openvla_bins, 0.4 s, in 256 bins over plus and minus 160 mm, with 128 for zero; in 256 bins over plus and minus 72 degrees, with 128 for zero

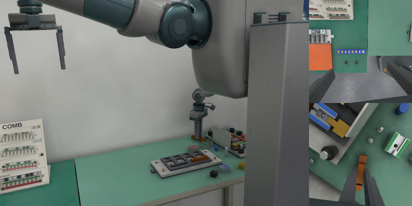R 262 198 1517, 3 95 30, -65 25 -72, 16. L -369 -114 820, 5 97 25, 88 -16 45, 128. Base. Camera 608, -5 -97 -25

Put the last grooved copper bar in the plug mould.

105 107 68 126 107 123 0 128 128 128 128 128 128 255 128 128 128
